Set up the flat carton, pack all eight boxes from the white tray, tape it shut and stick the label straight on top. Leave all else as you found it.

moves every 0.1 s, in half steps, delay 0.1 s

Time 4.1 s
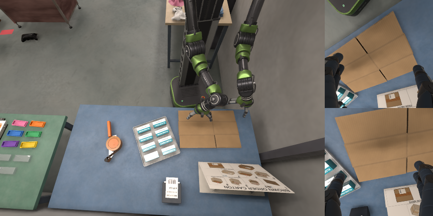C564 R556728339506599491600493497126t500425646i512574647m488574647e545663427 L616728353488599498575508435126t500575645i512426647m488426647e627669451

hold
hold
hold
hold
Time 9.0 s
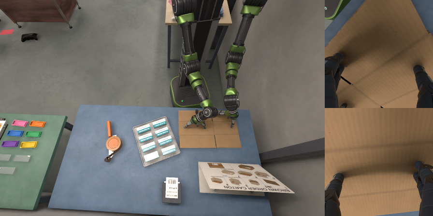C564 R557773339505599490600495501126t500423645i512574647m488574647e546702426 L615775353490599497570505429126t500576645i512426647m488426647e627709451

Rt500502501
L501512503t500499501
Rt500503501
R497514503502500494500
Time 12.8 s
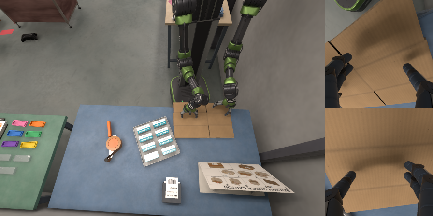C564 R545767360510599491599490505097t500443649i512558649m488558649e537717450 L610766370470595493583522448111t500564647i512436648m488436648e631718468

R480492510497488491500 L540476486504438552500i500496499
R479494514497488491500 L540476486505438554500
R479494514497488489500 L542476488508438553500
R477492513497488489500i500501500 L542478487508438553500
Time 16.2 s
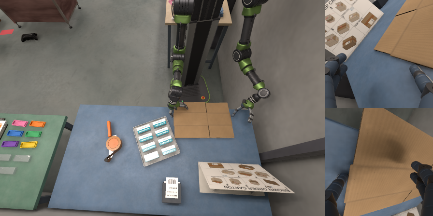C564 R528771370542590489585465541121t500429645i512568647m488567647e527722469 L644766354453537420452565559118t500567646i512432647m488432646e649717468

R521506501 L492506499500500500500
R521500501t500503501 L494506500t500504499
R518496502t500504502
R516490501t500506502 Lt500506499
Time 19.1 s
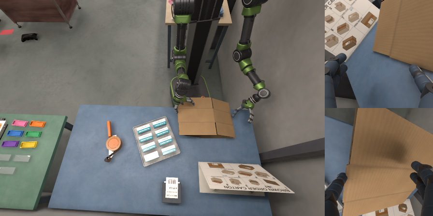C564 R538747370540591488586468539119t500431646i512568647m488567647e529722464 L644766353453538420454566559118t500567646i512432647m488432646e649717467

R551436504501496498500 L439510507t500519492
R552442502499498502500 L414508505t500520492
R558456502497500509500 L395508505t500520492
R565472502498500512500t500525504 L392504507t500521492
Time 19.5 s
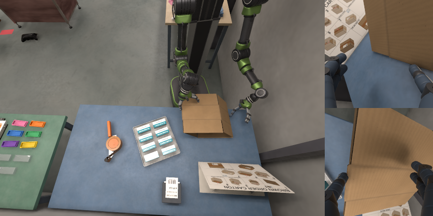C564 R546736370534593485588473539106t500445649i512569646m488567647e532721460 L634766354453539421455567559121t500570645i512432647m488432646e646718469

R564478498495502515500t500511501 L427498510
R570484498494504517500t500504500i500493502 L463488515t500515493
R580498501495504515500t500501500i500490504 L504476520t500512494
R583508502496502511500t500497499i500487504m500494502 L535464522t500507496
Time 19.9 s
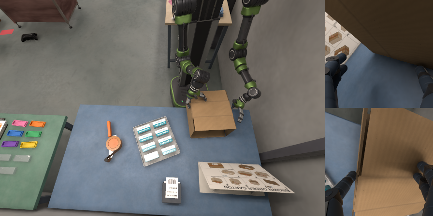C564 R557733370526595483591482538110t500447649i512577643m488573645e536720457 L626764355453538421453565559126t500583640i512432647m488432646e643720473

R583518502497502510500t500494499i500485505m500493503 L552456521t500497502
R582526502495502509500t500493499i500483506m500492503 L555458518t500487506
R580534499495502509500t500492499i500482506m500492503 L551464517t500486506
R572538498497502509500t500492498i500481506 L546468513t500489504
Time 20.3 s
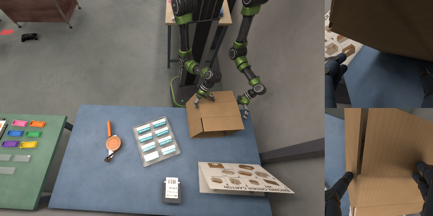C564 R572735370523595481592486537116t500439648i512574645m488570646e541719456 L635757359453538420452565559125t500575644i512432647m488432646e645720475

R555532499497502509500t500493498i500481505m500493502 L541472511
R532516500t500495498 L533474509
R497488501497500503500m500501499 L524480510
R465464503500498500500m500504498 L515484507
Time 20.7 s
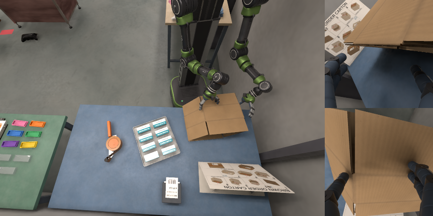C564 R579739369519596480593489536113t500432646i512560649m488564648e544718456 L642753360453538420452565559120t500570645i512432647m488432646e646720476

R432448503501498496500i500497501m500504499
R408442504502498494500i500501500 L501496503
R393446505502498494500i500504499
R385454504502498494500i500509498
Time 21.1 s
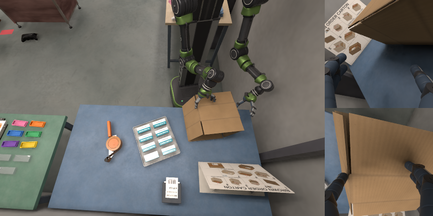C564 R565729370522596481592486537114t500431646i512558649m488568647e540719455 L643752361453538420452565559120t500569645i512432647m488432646e647720476

R380466505502498494500i500509498
R377476504502498492500i500507498
R375486503503498491500i500504499
R373496502504498489500
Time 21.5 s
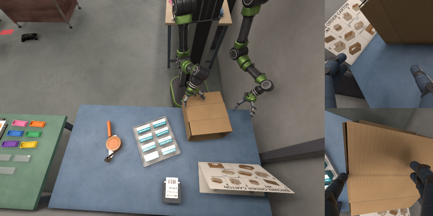C564 R544725370527595483590481538119t500431646i512567647m488568647e533719455 L643752361453537420452565559120t500569645i512432647m488432646e647720476

R372504504505496485500
R376510506506496483500
R385512504506496483500
R400510503505496485500
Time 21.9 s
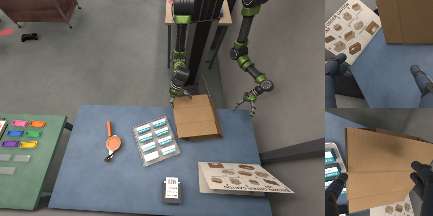C564 R523726370537592487587471540119t500431646i512568647m488568647e525719455 L642752361453538420452565559120t500569645i512432647m488432646e647720476

R423508502504496489500
R448506504503498492500
R473504504
R489500503
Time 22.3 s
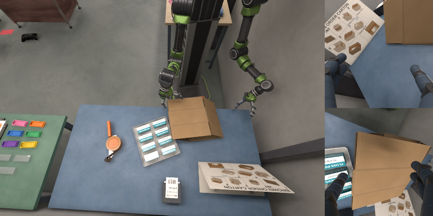C564 R512727370543590490584465541119t500431646i512568647m488568647e521718453 L642752361453538420452565559120t500569645i512432647m488432646e647720476

hold
hold
R501498503
hold
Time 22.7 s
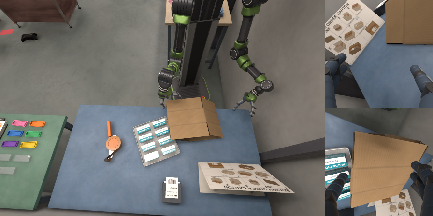C564 R512727370542590489584465540119t500431646i512568647m488568647e521718453 L642752361453538420452565559120t500569645i512432647m488432646e647720476

hold
R500500500t500504500i500497500m500497500 L496496501492504497500t500495500i500504500m500505500
R499500496t500512500i500489500m500489500 L488496498487510496500t500487500i500512500m500512500
R497500491499502497500t500512500i500489500m500489500 L477492494473520491500t500488500m500512500
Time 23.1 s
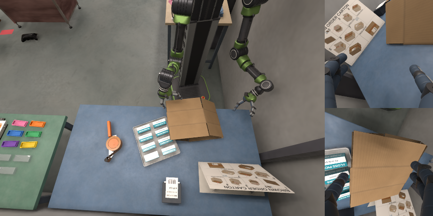C564 R512727370542590489584465540110t500436646i512564647m488563647e521718453 L642751360452535420454568557109t500564646i512437647m488438647e646720476

R494500485497502497500t500511500i500490500m500490500 L465490493465528486500t500488500i500511500m500512500
R492500480495504496500t500511500i500489500m500489500 L455486489451538482500t500488500i500511500m500512500
R491500476493504496500t500511500i500489500m500489500 L447484489444544479500t500488500i500511500m500512500
R492502474493506496500t500511500i500489500m500489500 L442482489438546477500t500488500i500511500m500512500
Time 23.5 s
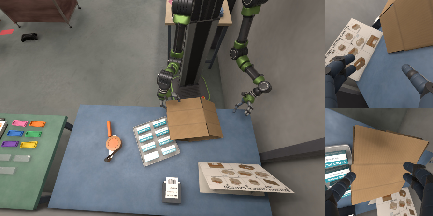C564 R510728366544589487584464540082t500451646i512550647m488550647e520718451 L634749358438520424473585545079t500548646i512451647m488453646e646720475

R490502473493506496500t500510500i500489500m500489500 L442480489436546477500t500495500i500511500m500505500
R490502473495504496500t500503500i500498500m500498500 L442480491436546477500t500495500i500505500m500505500
R489500475493504496500t500511498i500492499m500492499 L442482491437544475500t500496500i500505500m500504500
R492502474493504496500t500502500i500499500m500499500 L441482493435544474500t500495500m500504500
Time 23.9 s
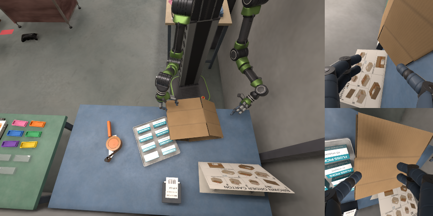C564 R509728361546587482584463539064t500460645i512542647m488541647e519717449 L624746357421504439494599514064t500541646i512460647m488460646e646719471

R491502476493506496500t500510499i500492499m500491499 L441482495434542476500t500498500m500502500
R492502474494506494500t500498501i500499500m500499500 L442482498434542476500
R492500474494506494500 L441482495434542476500
R492500474493504496500 L442482496432542476500
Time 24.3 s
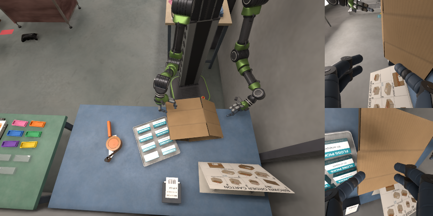C564 R507729356549585478584461537057t500463646i512537646m488537646e518716448 L613742356408497462507596474060t500539646i512462647m488462647e645717466

R492500474493504496500 L442484496434540478500
R490500478495504496500 L448486498437536479500
R492500480495504496500 L452486499445532482500
R494500487 L464490501458524486500
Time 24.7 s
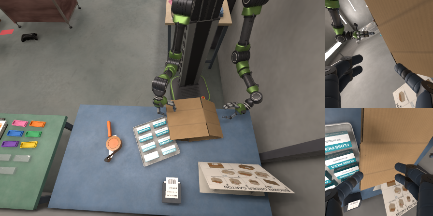C564 R506729351550583474584460537059t500461646i512538647m488538647e517715446 L603740355401499485509578438060t500539646i512462647m488462647e644714459

R497500491496502499500 L477492501472516491500
R499498496498502499500 L489496501485508495500
hold
hold
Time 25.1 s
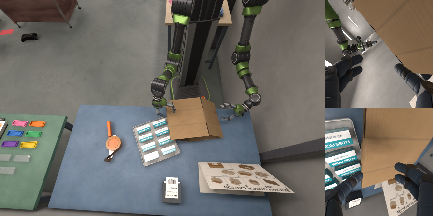C564 R505729350550582472584460536059t500461646i512538647m488538647e516715445 L600739355400502492507569428060t500539646i512462647m488462647e643713457

hold
hold
R501508503e501510498 L501508503e501508498
R501522503e501524498 L501522503e501522498
R501536503e501536498 L501536503e501536498
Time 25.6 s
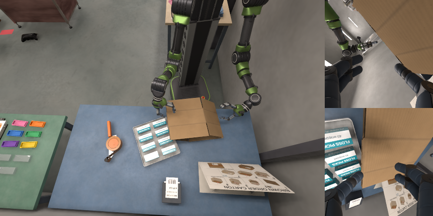C564 R505731350550582472584460536059t500461646i512538647m488538647e516716445 L600741355400502492507569428060t500539646i512462647m488462647e643715457

R501534503e499538497 L501534503e501536496
R501522503e499526497 L499522502e501524496
hold
hold
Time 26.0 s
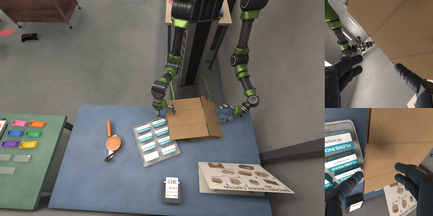C564 R505736350550582472584460536059t500461646i512538647m488538647e516721445 L600746355400502492507569428060t500539646i512462647m488462647e643720457

hold
hold
L501500503
R500500500
R500506494499500496500
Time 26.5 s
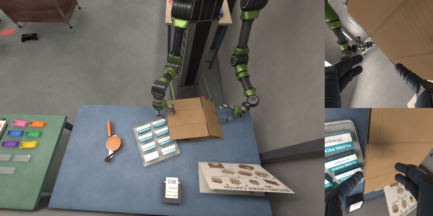C564 R505736350550582472584460536059t500461646i512538647m488538647e516721445 L600746355400502492507569428060t500539646i512462647m488462647e643720457

R501514485501502492500
R502526475501504485500
R504534468501504484500
R505538466502504482500
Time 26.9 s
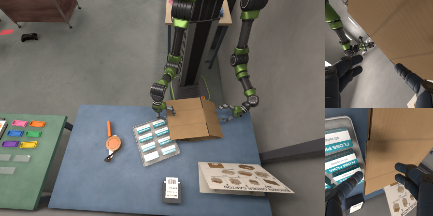C564 R506739346556578472582454534059t500461646i512538647m488538647e515720443 L600746355400502492507569428060t500539646i512462647m488462647e643720457

R506534470501504484500
R504522482
hold
hold
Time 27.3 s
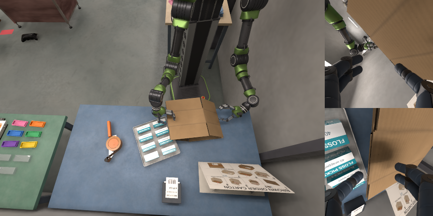C564 R506744342561574472579448533059t500461646i512538647m488538647e514719441 L600746355400502492507569428060t500539646i512462647m488462647e643720457

hold
R506500502 L495502503
R511504504 L489508503
R523506506499500497500 L480514502
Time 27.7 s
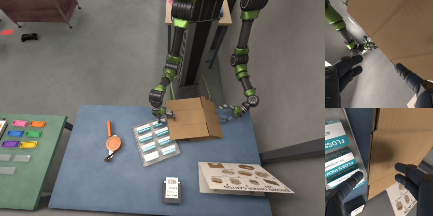C564 R507745342561574472579448533059t500461646i512538647m488538647e514719442 L599746355400502492507569428060t500539646i512462647m488462647e643720457

R531504508497498495500 L477516501
R539494511496494488500 L477516501
R542484512494490481500 L482512503
R542472514491482470500 L494504504
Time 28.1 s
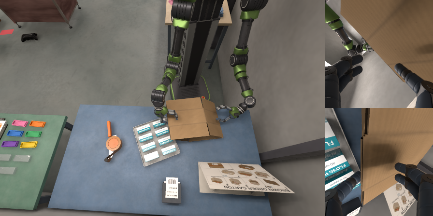C564 R513744343566570472575444536059t500461646i512538647m488538647e516721444 L595749355400502492507569428060t500539646i512462647m488462647e642720457

R537466514488476460500 L509496505
R531466514485470451500t500500499 L520490504
R525468514483466444500 L526488504
R523474514481464441500 L530488504
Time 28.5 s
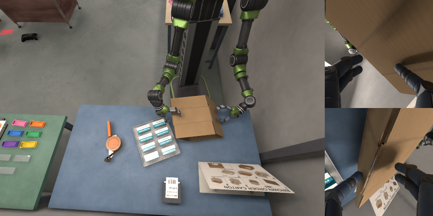C564 R519739346586548480551430551061t500460645i512538647m488538647e513720444 L597748355400502492507569428059t500538645i512462647m488462647e642720457

R523480512482464439500 L532490506t500501500
R526486511482466439500 L534492505
R531490508481466441500 L534492505t500502500
R535496507484470446500t500502501 L536492506
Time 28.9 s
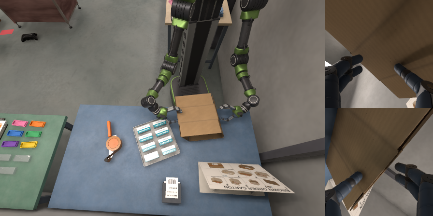C564 R524735348599512497511425566061t500460645i512538647m488538647e508717439 L603747356400502492507569428059t500538645i512462647m488462647e644720458

R542504507485472455500 L534494505
R540518507490480465500 L528496505t500503500
R538532506493486477500 L522498505
R530544506497492491500 L511500504t500504501
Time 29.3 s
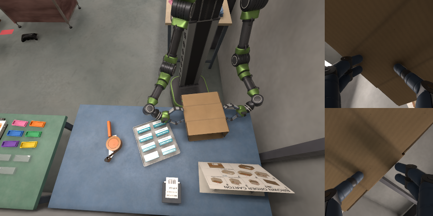C564 R530737348599489510485431570058t500463646i512539647m488538647e506712433 L608746356400502492508569428058t500537645i512462647m488462647e646720458

R523550506497494501500t500499500 L505500504t500505501
R522546505498496512500t500498500 L503500503
R522536505498498518500t500497500 L501500503
R523518506499500521500t500496501 L501498503t500505501
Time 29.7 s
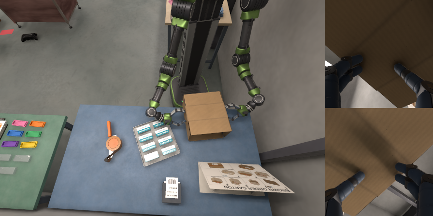C564 R533745349599493512486432572057t500464645i512539647m488538647e507712431 L610746357400503492508569428059t500538645i512462647m488462647e647720458

R522502505502500520500t500495501 L501494503501502503500
R518486502506502513500t500495501 L500484500507500504500t500505501
R515472499513502506500 L496472499513498506500
R513458494521506499500t500496500 L496456494522492511500i500499500
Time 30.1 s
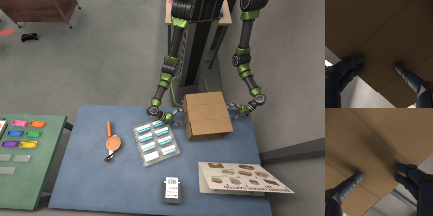C564 R534744349599500511493429570059t500461646i512538646m488536646e509714434 L611744356400502491508572431061t500542646i512464646m488463646e647720458

R513448492532510494500 L496446492529488516500i500498500
R515444488541514490500m500503501 L497442489536484518500
R515446486547518490500t500499500m500503501 L498446487542482520500t500498499i500499500m500502500
R516452484549520491500m500501500 L499452485546480521500t500493499i500502501m500504500
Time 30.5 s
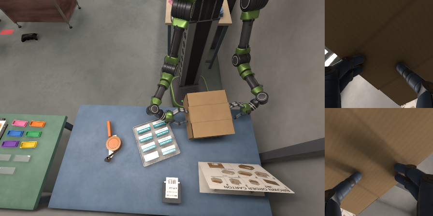C564 R535735346600494503493416553062t500458646i512536646m488538647e510714434 L612735354402495482506584447062t500543646i512465645m488462646e647720458

R516460482551520492500t500501500i500503501 L499458483548478520500t500490498i500504500m500507499
R516466482551522493500i500502501 L499462483548478520500t500491499i500503501m500505499
R516470482550522495500t500504500i500499501m500497500 L499468485547476518500i500500501m500501500
R516476484549524497500t500505500i500497501m500496500 L498474487547476516500t500499501i500496502m500498501
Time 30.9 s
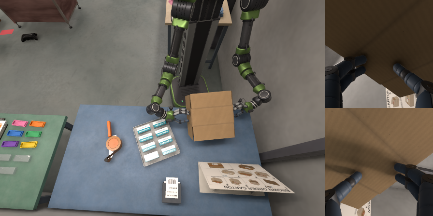C564 R536729342599491489494404527061t500459645i512537646m488538647e511715435 L614729351406491467500596473049t500535644i512469645m488468646e647720459

R516482484551524498500 L498480487548474514500t500501501m500497501
R516488484550524502500i500498501 L497486484547474511500i500495501m500497500
R516492482549524504500i500500501m500500499 L497492484547474509500t500503500i500494501
R516500482549524506500m500501500 L497496484548474507500m500498500
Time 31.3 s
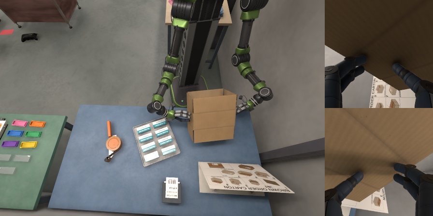C564 R537726339596496473495400498056t500462645i512536646m488535647e512715435 L615727348413496451495600501050t500535645i512469645m488465646e646721459

R518504483548526507500t500501500i500501501m500502500 L497502484549474506500
R518510483549526510500 L496508482549474506500t500503501
R518516483549524512500t500499500 L496514482549476504500m500499500
R519522481549524512500m500501500 L496520482550476502500t500503501i500494502
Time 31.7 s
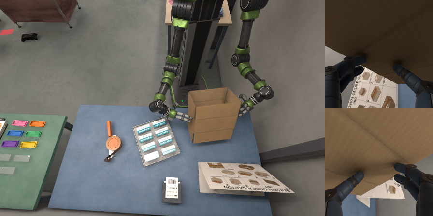C564 R539728335591509460496405470056t500463645i512537646m488536646e513715434 L617729344422510438490595529051t500535645i512469645m488464647e646720458

R517526480548522514500 L496524482551476500500
R519534481549522516500m500501500 L496532482549476497500m500499500
R519538481547520518500 L496538482547478497500
R518544483541518518500 L495542484544482495500
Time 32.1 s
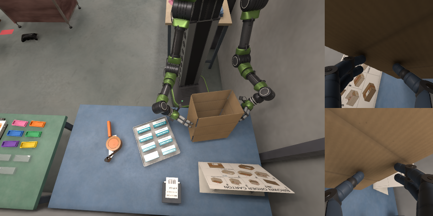C564 R540734331584529453497417444056t500463645i512536646m488537646e515713431 L618735341432530434484583553052t500535645i512467646m488463646e645718453

R515544486535514516500i500501500 L494544487537486495500
R513540492523510512500 L490538491526490498500
R512530496516506509500 L491532495515494499500
R510520501i500500501 L492520497509496499500
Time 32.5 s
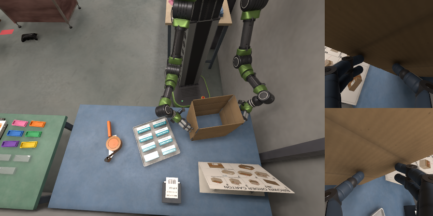C564 R541741329578542453498427432057t500464645i512539646m488537646e516711427 L618741339437543435481573566053t500533645i512463647m488463646e645715449

R510512501 L492512499t500505501
L492506499502500501500
hold
hold
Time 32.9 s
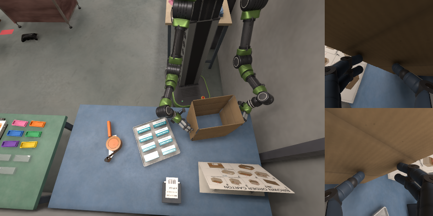C564 R541743329577543453498428431058t500464645i512542646m488537646e516711427 L618743339438545436481572567054t500534645i512462647m488463646e645715448

hold
R504502501m500501500 L497500501i500501500
R496502501t500496500i500497500m500502500 L505502504t500506500i500499500m500499500
R482508503497502503500t500494500i500499500m500504500 L519508513501500498500t500508500i500498500m500497500
R470512509494508506500t500494500i500501500m500504500 L534516524500498494500t500507500i500496500m500496500
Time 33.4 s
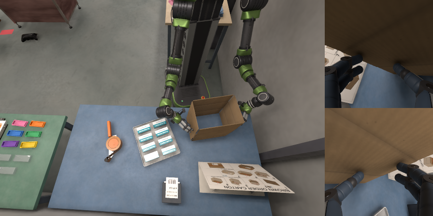C564 R540743328577543454499428431061t500461645i512540646m488539646e516711427 L619744339438545436482571568060t500539645i512461647m488462646e645715449

R463520528493516508500 L546530545502498486500m500496500
R465524548492522512500m500502500 L551544563503498478500
R472528565494526513500 L550556578505496472500
R481526572496526513500 L545558580506496470500t500501500
